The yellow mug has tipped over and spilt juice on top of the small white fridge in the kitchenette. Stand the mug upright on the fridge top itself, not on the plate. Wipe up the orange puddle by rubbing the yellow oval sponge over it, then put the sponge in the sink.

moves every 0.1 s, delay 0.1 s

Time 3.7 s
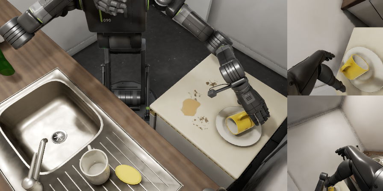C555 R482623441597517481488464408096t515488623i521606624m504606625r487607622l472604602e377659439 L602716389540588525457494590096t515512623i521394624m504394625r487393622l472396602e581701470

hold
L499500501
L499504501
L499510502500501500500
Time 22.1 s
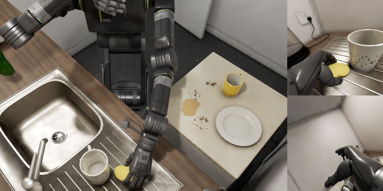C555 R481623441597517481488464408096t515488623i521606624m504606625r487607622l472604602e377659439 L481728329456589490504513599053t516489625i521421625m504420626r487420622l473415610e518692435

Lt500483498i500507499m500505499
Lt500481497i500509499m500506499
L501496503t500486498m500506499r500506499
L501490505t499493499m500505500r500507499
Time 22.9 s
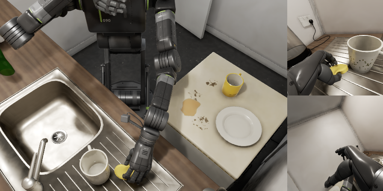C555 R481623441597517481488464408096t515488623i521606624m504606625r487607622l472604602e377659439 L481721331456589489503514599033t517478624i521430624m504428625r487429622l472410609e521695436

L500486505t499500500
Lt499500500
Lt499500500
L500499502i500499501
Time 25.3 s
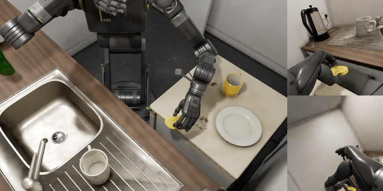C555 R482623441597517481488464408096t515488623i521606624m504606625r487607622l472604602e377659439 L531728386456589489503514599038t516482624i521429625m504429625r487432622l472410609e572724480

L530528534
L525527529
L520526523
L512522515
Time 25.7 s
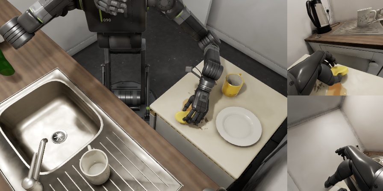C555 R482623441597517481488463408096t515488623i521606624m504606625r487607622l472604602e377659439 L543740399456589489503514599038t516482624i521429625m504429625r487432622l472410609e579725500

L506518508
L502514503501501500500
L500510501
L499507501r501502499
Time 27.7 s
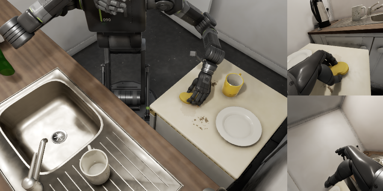C555 R481622441597517481488463408096t515488623i521606624m504606625r487607622l472604602e377659439 L552747429456589489504515599039t517482624i521429626m505427625r488425622l472410609e579724533

L513502481
L506502471
L500502465
L497502462
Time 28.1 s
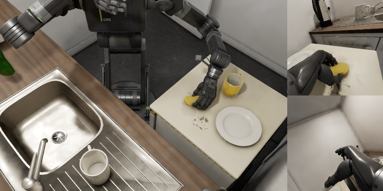C555 R482622441597517481488463408096t515488623i521606624m504606625r487607622l472604602e377659439 L556747421456589490504514599039t517483625i521429625m504429625r488427621l472410609e581723527

L495500462
L495497463
L496490467
L497479473
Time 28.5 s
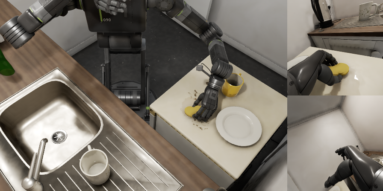C555 R482623441597517481488463408096t515488623i521606624m504606625r487607622l472604602e377659439 L555746405456589490505513599038t516482624i521429625m504429625r487426622l472410609e583723512

L497474482
L498476489
L499483495r500501500
hold
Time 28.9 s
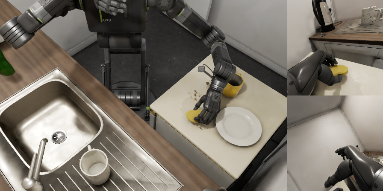C555 R482623441597517481488463408096t515488623i521606624m504606625r487607622l472604602e377659439 L554737398456589490504513599038t516482624i521429625m504429625r487425622l472410609e583720502

hold
hold
hold
hold
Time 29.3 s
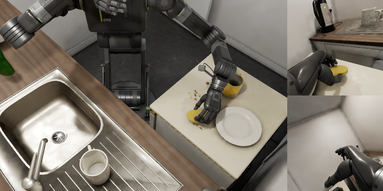C555 R482623441597517481488463408096t515488623i521606624m504606625r487607622l472604602e377659439 L554736398456589490504513599038t516482624i521429625m504429625r487424622l472410609e584719501

L498499501
hold
L499498501
hold
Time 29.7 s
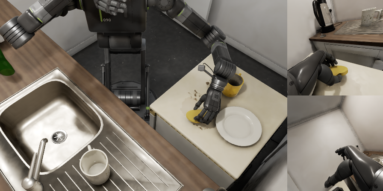C555 R482623441597517481488463408096t515488623i521606624m504606625r487607622l472604602e377659439 L554736398456589490504513599038t516482624i521429625m504429625r487424622l472410609e584719501

L499499501
hold
L496497500
L491494500500501499500
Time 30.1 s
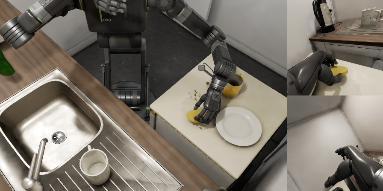C555 R482623441597517481488463408096t515488623i521606624m504606625r487607622l472604602e377659439 L554736398456589490504513599038t516482624i521429625m504429625r487424622l472410609e584719501

L484489499500503499500
L477484499500505498500
L470479498500507498500
L463475498501508497500
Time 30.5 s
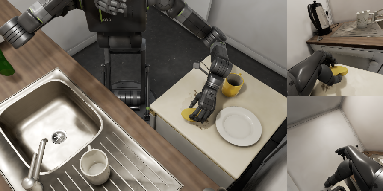C555 R482623441597517481488463408096t515488623i521606624m504606625r487607622l472604602e377659439 L547732398457590493510513599038t516482624i521429625m504429625r487424622l472410609e584719498

L457472497501510497500
L453470497501510497500
L451471497501510497500
L450474497500511497500
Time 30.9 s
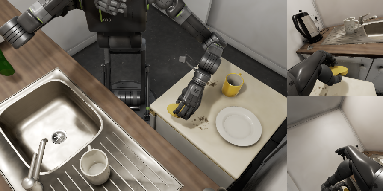C555 R482623441597517481488464408096t515488623i521606624m504606625r487607622l472604602e377659439 L529720397461592500524510597038t516482624i521429625m504429625r487424622l472410609e581716486

L449479497500511497500
L447483497501511497500
L446488497501510497500
L445493497501510497500
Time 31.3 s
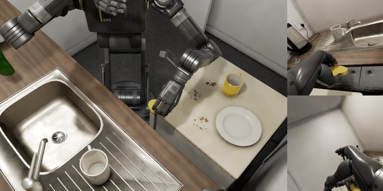C555 R482623441597517481488464408096t515488623i521606624m504606625r487607622l472604602e377659439 L507712395466594507540508591038t516482624i521429625m504429625r487424622l472410609e572714469

L443497497500510497500
L443499497500511497500
L442499497500511497500
L443500498501510497500
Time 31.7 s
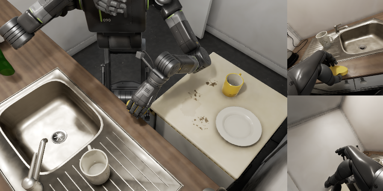C555 R481623441597517481488464408096t515488623i521606624m504606625r487607622l472604602e377659439 L481712393473595514555504583038t516482624i521429625m504429625r487424622l472410609e553712452

L444501498501510497500
L444502498500510497500
L444503497500510497500
L444504497500510497500
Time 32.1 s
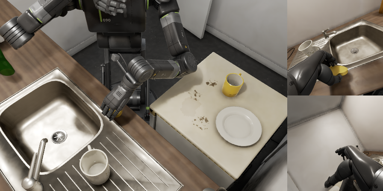C555 R481623441597517481488464408096t515488623i521606624m504606625r487607622l472604602e377659439 L457713392480596519567500574038t516482624i521429625m504429625r487424622l472410609e535708443

L446504498500510497500
L446505498500510497500
L448507498500509498500
L451510498500509498500e461479493
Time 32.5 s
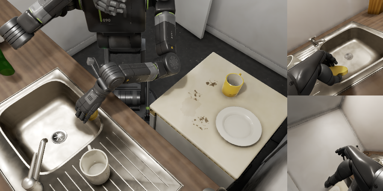C555 R481623441597517481488464408096t515488623i521606624m504606625r487607622l472604602e377659439 L437715391487597522577496564038t516482624i521429625m504429625r487424622l472410609e520703439

L458516498500508498500e469477494
L467523498500506498500e476481497
L476532499500504499500e484489500
L485538499500503500500e491495501
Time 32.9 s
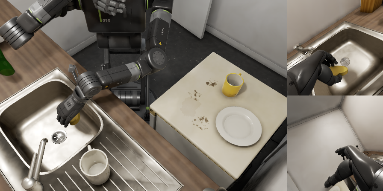C555 R481623441597517481488464408096t515488623i521606624m504606625r487607622l472604602e377659439 L420724390493597524583492555038t516482624i521429625m504429625r487424622l472410609e506694437

L493546500e497501501
L499550500e500506502
L502550500e500507502
L502545500e496509503
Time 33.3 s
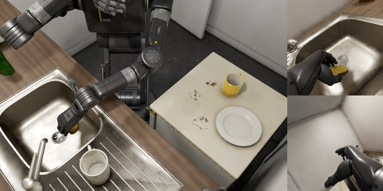C555 R481623441597517481488464408096t515488623i521606624m504606625r487607622l472604602e377659439 L417744390493597524584492554038t516482624i521429625m504429625r487424622l472410609e503694437

L501539501
L501532501
L501522501
L501514501
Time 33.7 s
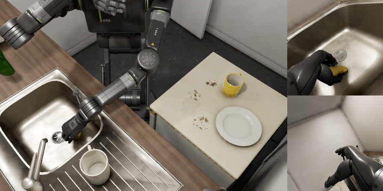C555 R481623441597517481488464408096t515488623i521606624m504606625r487607622l472604602e377659439 L417760389493597524584492554038t516482624i521429625m504429625r487424622l472410609e500699439

L501507501
L501504501
hold
hold
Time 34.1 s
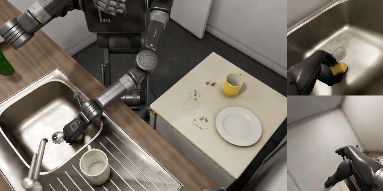C555 R481623441597517481488464408096t515488623i521606624m504606625r487607622l472604602e377659439 L417764389493597524584493554038t516482624i521429625m504429625r487424622l472410609e498701440

hold
Lt499499500i500498500m500498501r501500500
Lt499505500i500491500m500491501r500494500
Lt499511500i500484500m500484501r500488500l500498499
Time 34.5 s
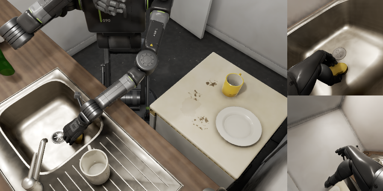C555 R481623441597517481488464408096t515488623i521606624m504606625r487607622l472604602e377659439 L417764389493597524584493554039t516483625i521428626m504429625r487423622l472410609e498701440

Lt499512500i500484500m500483500r500488499
Lt499510500m500486500r501491499
Lt500505500m500494500
Lt500501500m500499500r500499500
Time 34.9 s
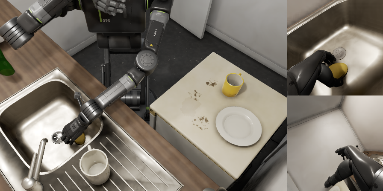C555 R481623441597517481488464408096t515488623i521606624m504606625r487607622l472604602e377659439 L417764389493597524584493554070t515496625i521411626m504410625r488410622l473412609e498701440

hold
L501496501
L501492501
L501485501t500507500i500493500m500494500r500494500l499491497
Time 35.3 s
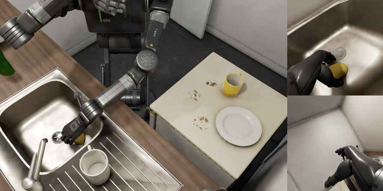C555 R481623441597517481488464408096t515488623i521606624m504606625r487607622l472604602e377659439 L417763389493597524584493554070t515496625i521411626m504410625r487410622l473412609e499701440

L500478501t500512500i500488500m500488500r500489500l500491496
L501468501t500515498i500486499m500484500r500487500l500488495
L501460501i500490498m500489500e509475490
L501453501r500494500l499493497e509468489
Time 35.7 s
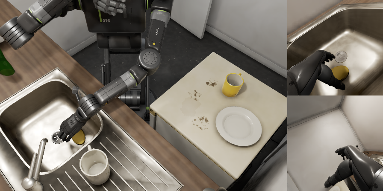C555 R481623441597517481488464408096t515488623i521606624m504606625r487607622l472604602e377659439 L417753389493597524584493554096t515509624i521397625m504396626r487398622l473403606e501698438

L501450502l499495497e509468491
L502449504
L504450506
L506451508e512470495
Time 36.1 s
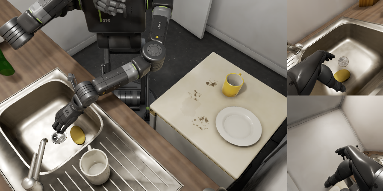C555 R481623441597517481488464408096t515488623i521606624m504606625r487607622l472604602e377659439 L417732390493597524584493554096t515512623i521396625m504394626r487393622l473399604e506685434

L507453510e513467496
L508459510e513472498
L508467510
L506476508
